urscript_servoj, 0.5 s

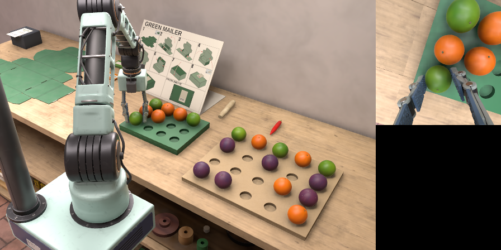R joints -37 44 -6 89 5 48 -5, 495 302 55, 0 0 -100, 57 -83 0, 53. Torso joints 354. Base. Camera -401 -537 842, 69 46 -56, 56 -83 0
servoj([-0.6463, 0.7670, -0.1004, 1.5454, 0.0915, 0.8359, -0.0883])
rq_move(158)
set_torso([0.354])
set_base([0.000, 0.000, 0.0000])

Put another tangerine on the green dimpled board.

servoj([-0.6473, 0.7472, -0.1017, 1.5443, 0.0887, 0.8565, -0.0862])
rq_move(141)
